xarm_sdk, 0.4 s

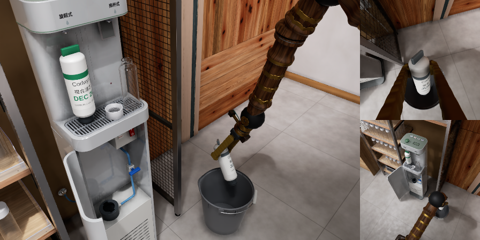R 950 -118 451, 44 -6 -90, -13 -99 0, 63. Camera 336 759 1403, 58 -56 -59, -70 -72 0
arm.set_servo_cartesian([949.8, -118.2, 450.7, -180.0, -26.3, -7.4])
arm.set_gripper_position(384)

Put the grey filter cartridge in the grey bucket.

arm.set_servo_cartesian([945.6, -115.1, 384.6, -180.1, -24.5, -7.3])
arm.set_gripper_position(330)
